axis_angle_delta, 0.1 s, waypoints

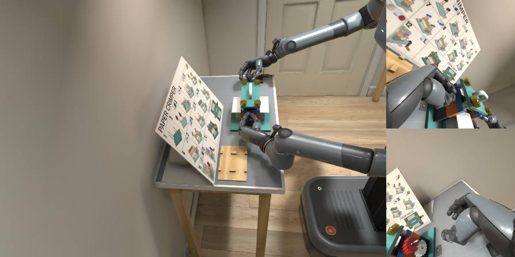R 522 -300 867, 39 82 -41, 86 -49 -16, 36, tips 17 21 123, 26 73 125, 6 73 124, -13 40 67. L 525 -21 887, -6 -100 0, -98 6 18, 0, tips 16 -41 123, 24 -52 125, 6 -51 125, -13 -41 61. Base. Camera 566 772 1609, 17 -70 -69, -99 -10 -14

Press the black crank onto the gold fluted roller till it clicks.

right position: 0.0 -2.0 -0.5; rotation: -0.67 0.36 -0.66 13.1; gripper: 3.6; thumb: 0.0 0.0 0.0; index: 0.0 0.0 0.0; middle: 0.0 0.1 0.1; ring: 0.0 0.0 -0.1
left position: 0.0 0.0 -0.1; rotation: -0.98 -0.19 0.02 0.2; thumb: 0.0 -0.3 0.0; index: 0.0 0.1 0.0; middle: 0.0 0.2 0.0; ring: 0.0 0.0 0.0
base: 0.0 0.0 0.0
